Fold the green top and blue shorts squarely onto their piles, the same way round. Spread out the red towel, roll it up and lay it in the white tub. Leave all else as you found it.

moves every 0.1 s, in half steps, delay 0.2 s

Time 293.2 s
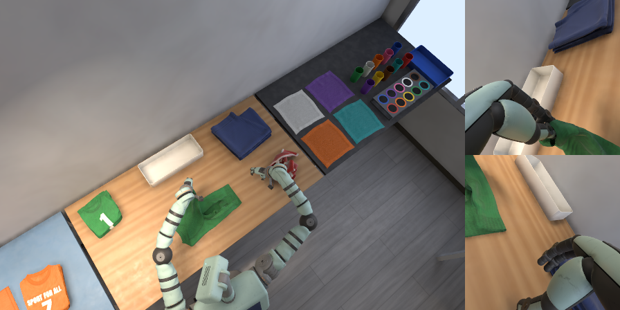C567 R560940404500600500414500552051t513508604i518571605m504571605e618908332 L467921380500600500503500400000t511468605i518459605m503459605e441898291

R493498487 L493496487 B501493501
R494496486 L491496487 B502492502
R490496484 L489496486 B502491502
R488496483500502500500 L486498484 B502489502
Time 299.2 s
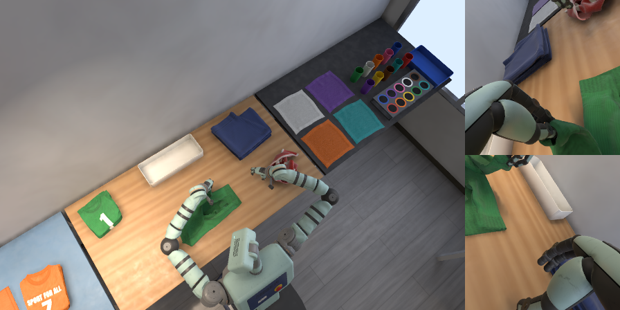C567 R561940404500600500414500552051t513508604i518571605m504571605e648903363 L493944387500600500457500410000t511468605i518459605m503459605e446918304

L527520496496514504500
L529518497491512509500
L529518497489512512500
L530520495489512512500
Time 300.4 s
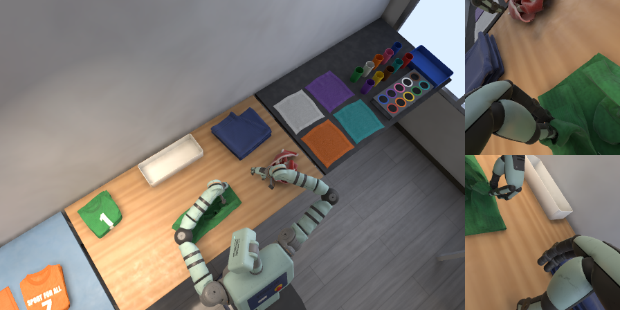C567 R561940404500600500414500552051t513508604i518571605m504571605e648903364 L510957386480597486437476426000t511468605i518459605m503459605e462920316

hold
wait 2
L504504497500504500500
L510510498498508499500
L512512499498508499500
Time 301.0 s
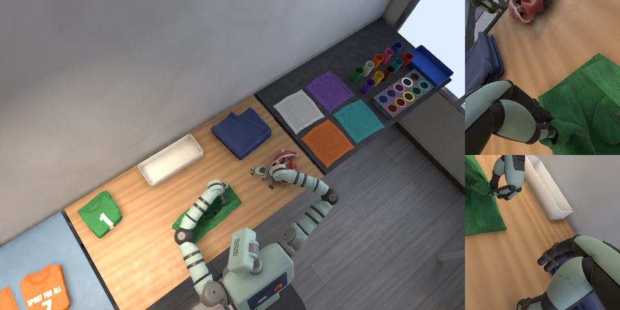C567 R561940404500600500414500552051t513508604i518571605m504571605e648903364 L510957386480597486436476427000t511468605i518459605m503459605e462920316

L510512498498508499500
L510512498498508499500
L510510498498508499500
L506504496
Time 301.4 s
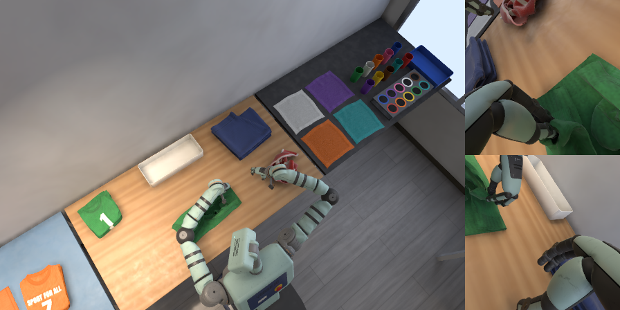C567 R561940404500600500414500552051t513508604i518571605m504571605e648903364 L512961386480597485432475431000t511468605i518459605m503459605e464922317

hold
hold
hold
L499496497502500496500t507463478i496524485m502511493
L501494498504500496500t504479490i498509495m501499498
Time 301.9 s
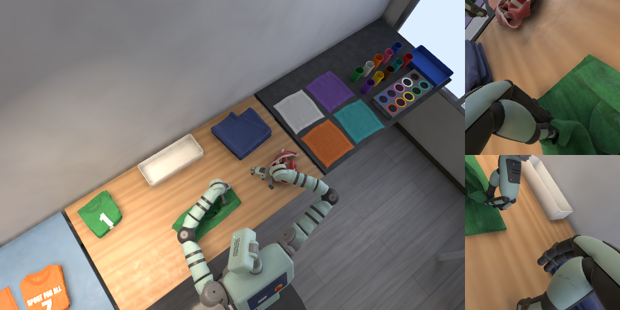C567 R561940404500600500414500552051t513508604i518571605m504571605e648903364 L513962386480597485430475433000t511468605i518459605m503459605e465923317

L501494498504500496500t502507499i500483502m500482501
L502496496504500496500t502524500i500473501m500474501
L502496496504500496500t503528500i501475500m501477500
L499494497503500495500t501521499i500481498m501484499
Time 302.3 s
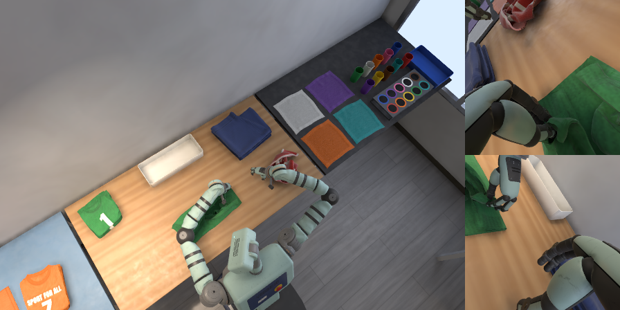C567 R561940404500600500414500552051t513508604i518571605m504571605e648903364 L513962386483598488429479433006t511469604i517451606m503450606e464924317

L499494497504502493500t500508499i500492499
L501496498505502494500i500497500m500497500
L501496498504500496500
L501494498504500496500i500501500
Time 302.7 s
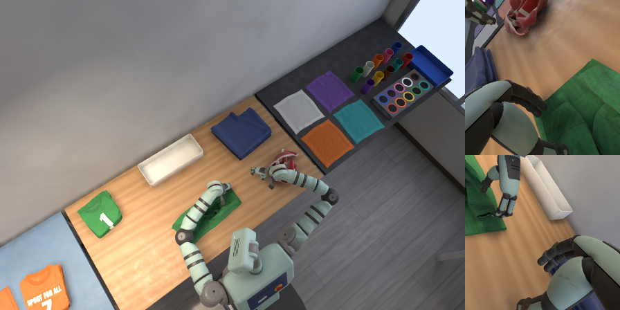C567 R561940404500600500414500552051t513508604i518571605m504571605e648903364 L514961387488599491428485433051t513492604i518429605m504429605e462926315

L501494498505500494500
L502494496503500495500
L502486496503500495500
L503476499505500494500
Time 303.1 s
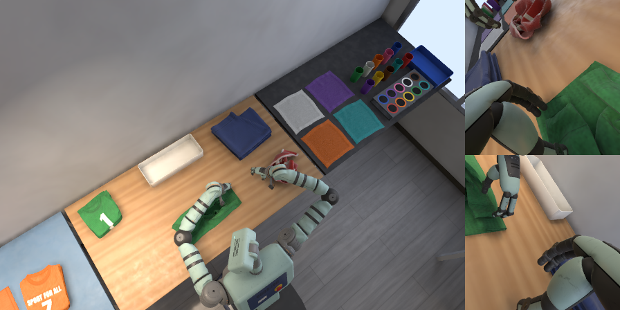C567 R561940404500600500414500552051t513508604i518571605m504571605e648903364 L514961387491599494427489432051t513493604i518430605m504429605e461927315

L503470499505500494500
L503470499503500495500
L503472499503500495500
L504470500504500496500
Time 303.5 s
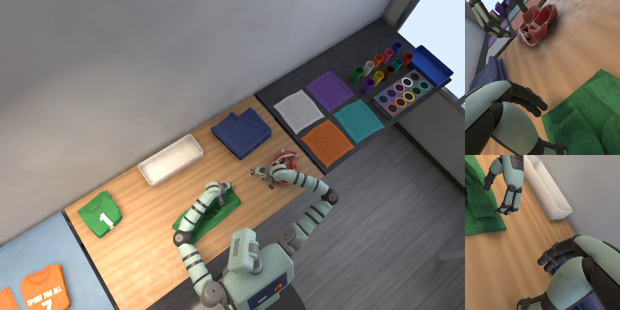C567 R561940404500600500414500552051t513508604i518571605m504571605e648903363 L515956387495600497427494432051t513493604i518430605m504429605e460927314

L504470500504500496500
L499472497504500496500
L472474484502502496500
L444478469501504498500
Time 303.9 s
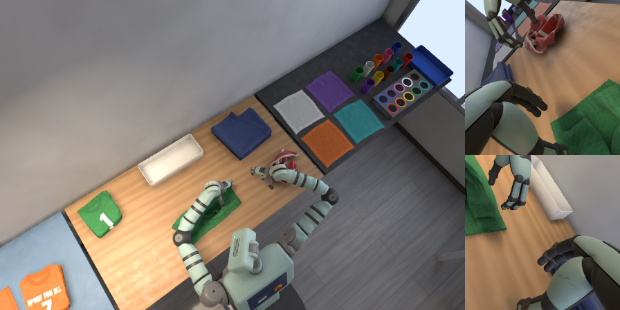C567 R561940404500600500414500552051t513508604i518571605m504571605e648903363 L516951388499600499427499432051t513493604i518430605m504429605e460925314

L430480462
L430478462500504500500
L431478463
L431478463498504499500
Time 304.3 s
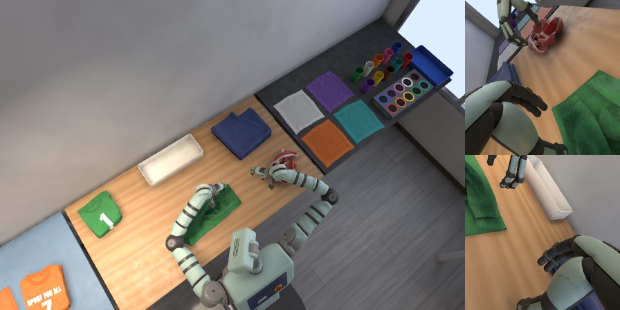C567 R560940404500600500414500552051t513508604i518571605m504571605e648903364 L504946382500600501426501433051t513492604i518430605m504429605e451924309

L431480463498504499500
L431480463499504502500
L431478463499504502500
L431478463500504500500
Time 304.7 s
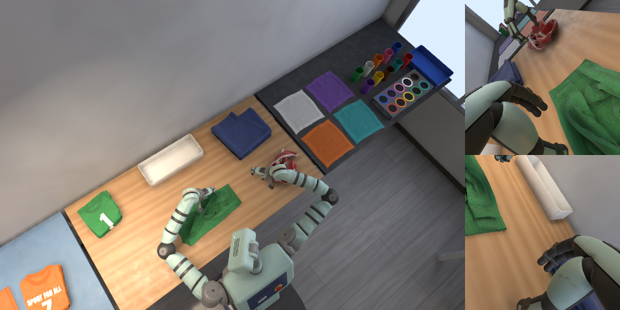C567 R561940404500600500414500552051t513508604i518571605m504571605e648903363 L489942374500600501424501436051t513493604i518430605m504429605e442924300

L431480463500504500500
L431480463498504499500
L431478463498504499500
L431478463499504502500
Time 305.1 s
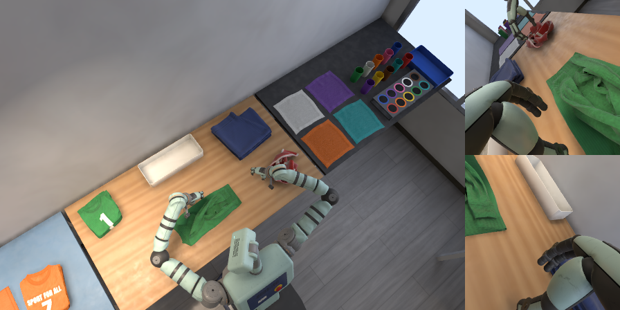C567 R561940404500600500414500552051t513508604i518571605m504571605e648903363 L473938367500600501422501438051t513493604i518430605m504429605e435922290

L431478463499504502500
L437480466500504500500
L462488478
hold
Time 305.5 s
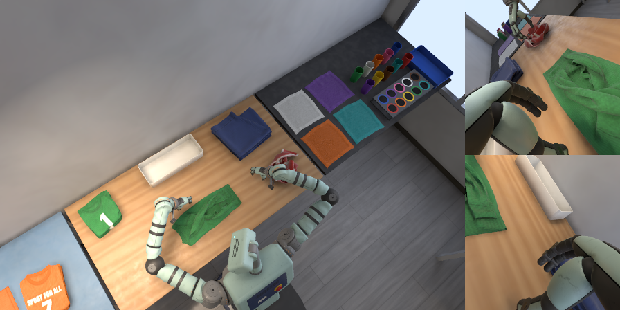C567 R561940404500600500414500552051t513508604i518571605m504571605e648903363 L458934359500600500420500440051t513493604i518430605m504429605e430920282

L499498497
hold
R497496492500498500500t500497500i500503500m500503500 Lt500502500i500497500m500498500
R479494471500488500500 L496502491m500497500
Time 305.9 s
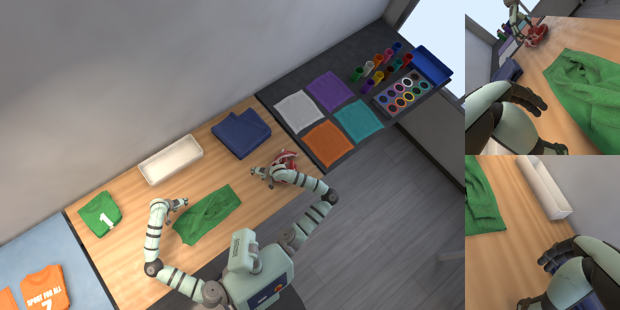C567 R561940404500600500414500552051t513508604i518571605m504571605e648903363 L455933357500600500419500441051t513493604i518430605m504429605e429919279

R457494452500480500500 L490506484t500502500
R447494442500474500500 L487508482
R446494439500474500500 L487508482500498500500
R447494440500474500500 L487508482
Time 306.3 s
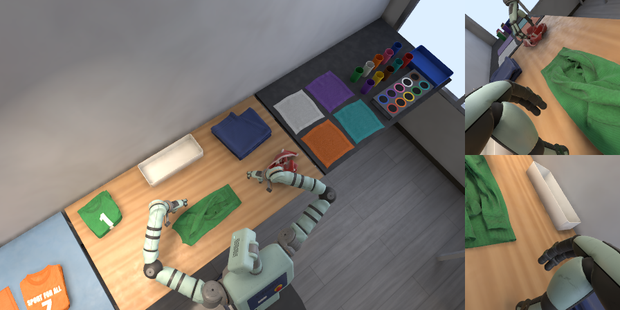C567 R554939397500600500409500542056t512505604i518573605m503574605e646905367 L453934355500600501419500441055t513494604i518427605m504427605e428920278

R447494440499474502500 L488508480
R447492440499474502500 L488508480
R447492440500474500500 L487508482
R447494442500474500500 L487508482499498502500
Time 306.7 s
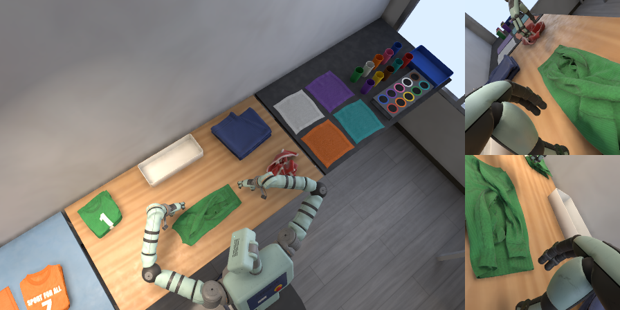C567 R542939384500600500403500523056t512505604i518573605m503574605e638912375 L450937352500600500420500440055t513494604i518427605m504426605e427921273

R447494440499474502500 L487510482
R447494440499474502500 L487508482
R447494440499474502500 L488508483
R447494440499474502500 L488508483
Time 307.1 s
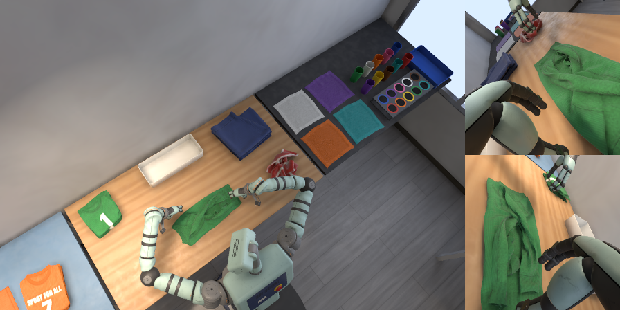C567 R530938371500600500400500503056t512505604i518573605m503574605e624917383 L447940348499600500420500439055t513494604i518427605m504426605e425923269

R447494442500474500500 L488506483498498499500
R445498445500476500500 L493502487
R441504448499480502500 L498498495500500500500
R440508450499482502500
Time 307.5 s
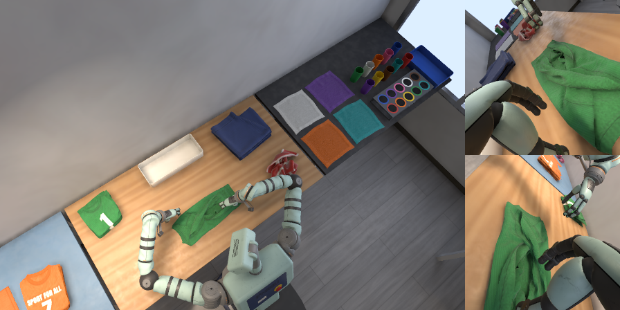C567 R518937359501600501401501483056t512505604i518573605m503574605e607918388 L444942345500600499421500439055t513494604i518427605m504426605e424924265

R442508451499482502500
R442506451499482502500
R440506450499482502500
R440506450500482500500
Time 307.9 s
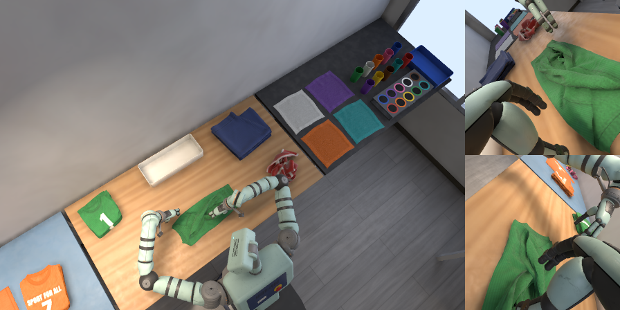C567 R503940346500600500405500467056t512505604i518573605m503574605e584921388 L444942345500600499421499439055t513494604i518427605m504426605e424924265

R442506451500482500500e421520478
R442506451501482503500
R442506451501482503500
R442506451499482502500
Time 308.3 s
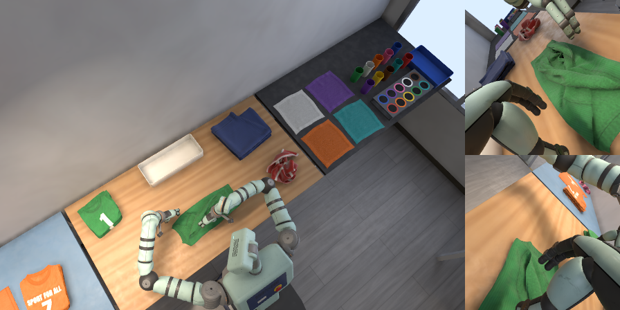C567 R491941337501600500410501456056t512505604i518573605m503574605e571922384 L444942345500600499421499439055t513494604i518427605m504426605e424924265

R442506451499482502500
R441506452501482503500
R447506455501484503500
R469502473499490502500
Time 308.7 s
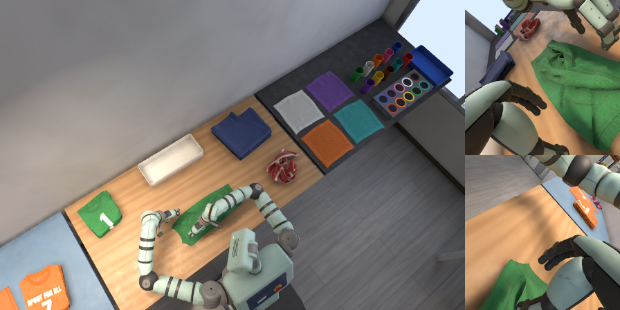C567 R477943326501600500417501444056t512505604i518573605m503574605e555924377 L444942345500600499421500439055t513494604i518427605m504426605e424924265

R491498491
hold
hold
hold
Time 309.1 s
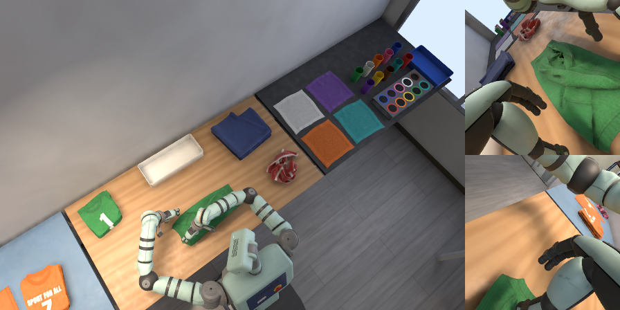C567 R471945321501600500421501438056t512505604i518573605m503574605e547925371 L444942345500600500421500439055t513494604i518427605m504426605e424924265

L503498499
R504496502
R505496503
hold
hold
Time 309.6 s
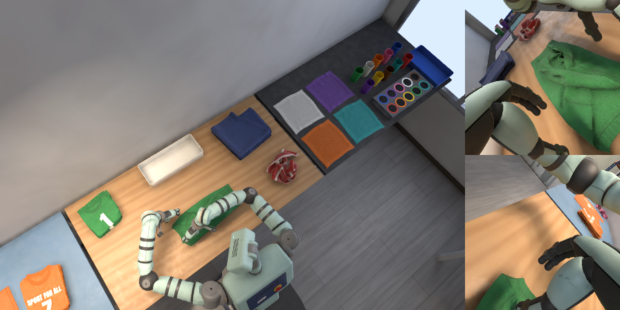C567 R471945321500600500421500439056t512505604i518573605m503574605e547925371 L444942345500600500421500439055t513494604i518427605m504426605e424924265

hold
R503514499 L505516498
R502532496 L508536497
R500538496 L508544497
R499538497 L508542497
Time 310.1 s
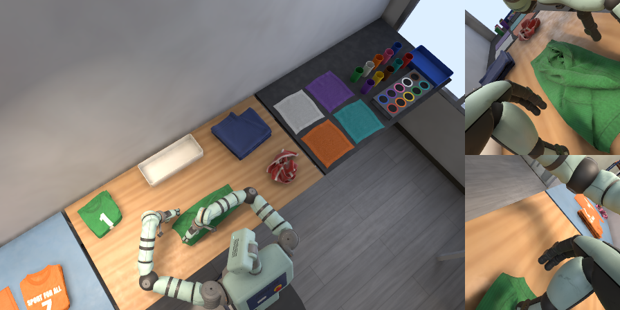C567 R471946321500600500421500439056t512505604i518573605m503574605e548926371 L444944345500600500421500439055t513494604i518427605m504426605e424925265

R501538498 L510542498
R502536496499500502500 L510542498
R502536496 L508542497502500501500
R502534496 L508540497
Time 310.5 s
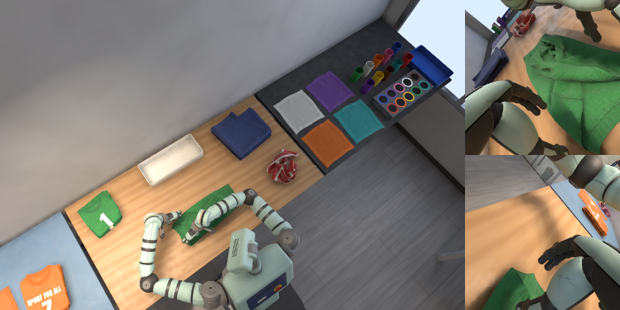C567 R470956321500600500421500439056t512505604i518573605m503574605e548934371 L446955344500600499421500439055t513494604i518427605m504426605e424932262

R501526498 L505528498
R501516498 L504516500
R503512499 L504510500
R504510500 L503510499
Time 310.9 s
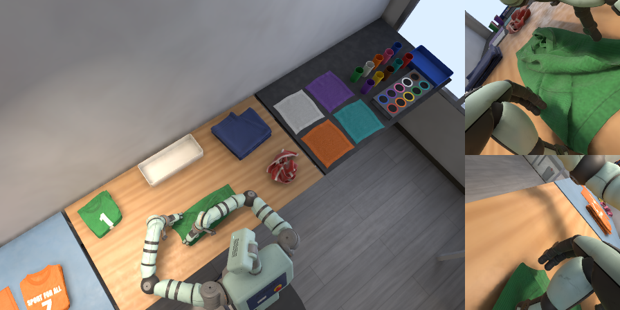C567 R470963320500600500421500439056t512505604i518573605m503574605e549938370 L447963344500600500421500439055t513494604i518427605m504426605e424935261

R503510499e501518494 L503512499
R503510499 L503510499
R503504499 L501504498
hold
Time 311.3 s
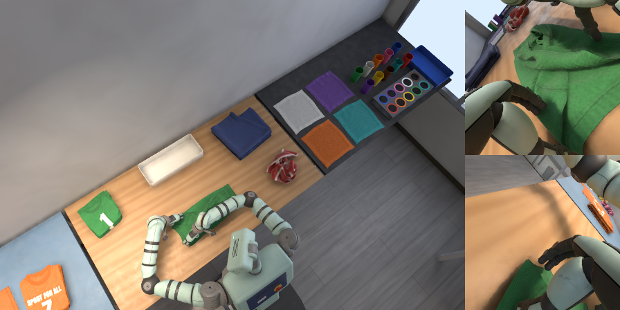C567 R470967320500600500421500439056t512505604i518573605m503574605e549941369 L447967344500600500421500439055t513494604i518427605m504426605e425938261

L503496499500500500500
hold
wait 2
L504496502
hold
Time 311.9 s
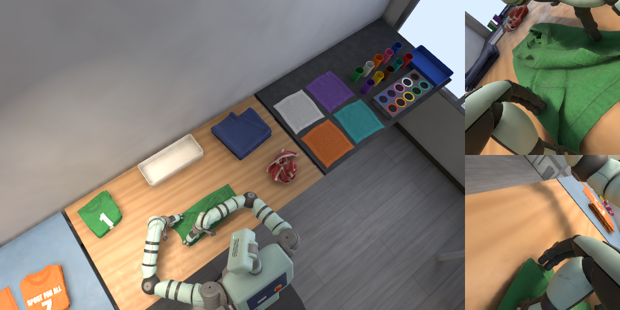C567 R470967320500600500421500439056t512505604i518573605m503574605e549941369 L447967344500600500421500439055t513494604i518427605m504426605e425938261

L504496500
hold
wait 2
R503500499
R503502499 L503498499
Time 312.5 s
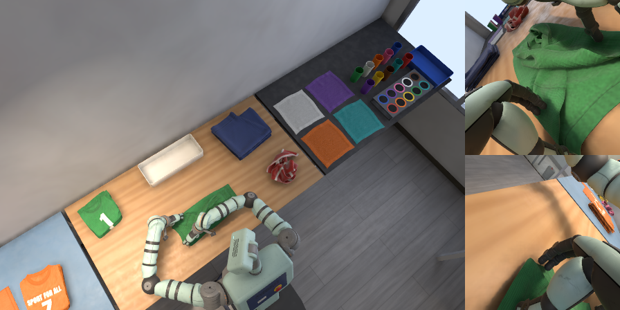C567 R470967320500600500421500439056t512505604i518573605m503574605e549941369 L447967344500600500421500439055t513494604i518427605m504426605e425938261

R503504499 L503500499
R503504499
R503504499 L503498499
R503504499 L503500499
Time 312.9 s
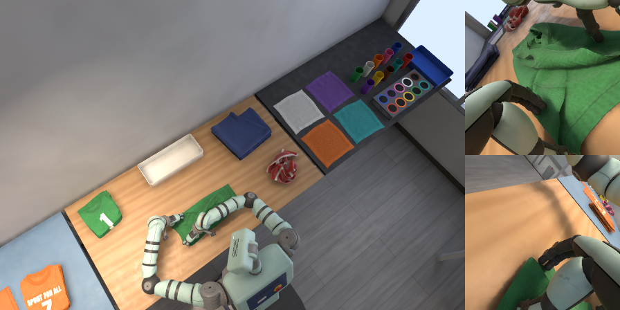C567 R470968320500600500421500439056t512505604i518573605m503574605e550942369 L447968344500600500421500439055t513494604i518427605m504426605e425938261

R502506501
R502506501 L502500501
Rt501501500 L500502500
L500504500
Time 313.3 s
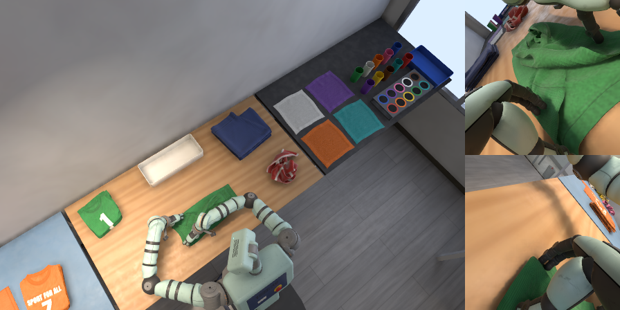C567 R470969320500600500421500439057t512504604i518573605m503574605e549942369 L447968344500600500421500439055t513494604i518427605m503426605e425938261

L503504499
L503504499
Rt501501501
hold
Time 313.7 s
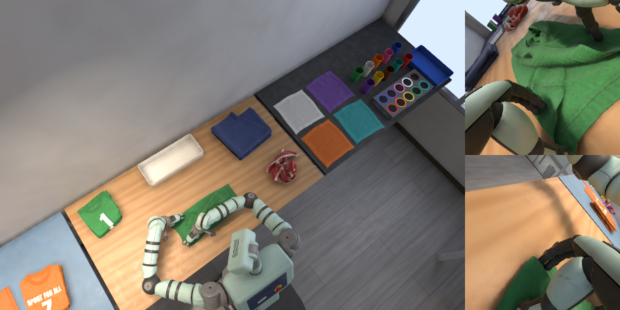C567 R470969320500600500421500439057t512504604i518573605m504574605e549942369 L447969344500600500421500439055t513494604i518427605m503426605e425939261

Li500499500
hold
Rt501502500
hold
Rt501501500i500499500m500499500 Lt500498500m500501500
R504504502t500505500i500495500m500495500 Lt500494500i500505500m500505500
L504502502
R504504502t500505500i500495500m500495500 Lt500494500
R504504502t500505500i500495500m500495500 L503502499t500496500i500505500m500505500
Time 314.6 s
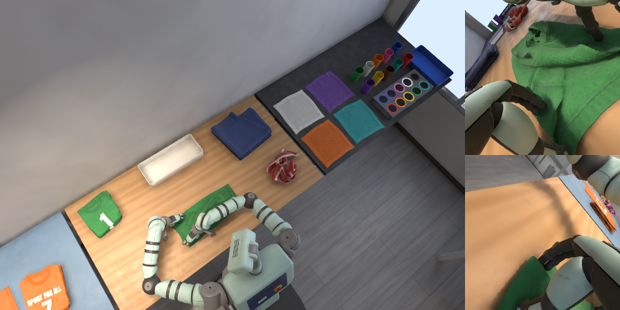C567 R470969320500600500421500439055t512505604i518572605m504573605e549942369 L447969344500600501421501439053t513493604i518427605m503427605e425939261

R504504502t500505500i500495500m500495500 L503502499t500496500i500505500
R504504502t500505500i500495500m500495500 L502502501t500496500i500505500m500505500
R504504502t500506500i500495500m500495500 L504502502i500505500m500505500
R505504503i500495500m500495500 Lt500496500i500505500
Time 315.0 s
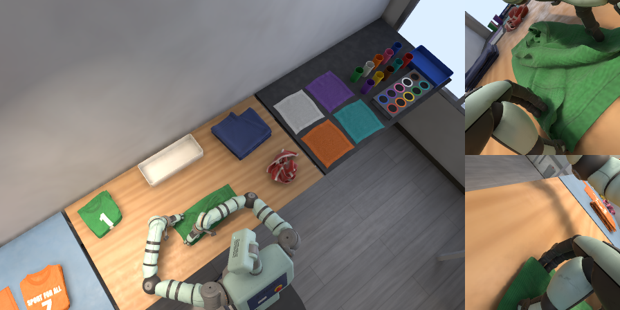C567 R471969320500600500421500439046t512507604i518566605m504566605e550942369 L448969345500600501421501439043t513487604i518432605m503431605e425939261

Rt500506500i500495500m500495500 L503502499i500505500m500504500
R504506502t500506500i500495500m500495500 L503502499t500497500i500505500m500504500
R504504502i500495500m500495500 L502502501t500497500i500505500m500504500
R504504502i500495500m500495500 L504504502t500497500i500505500m500504500
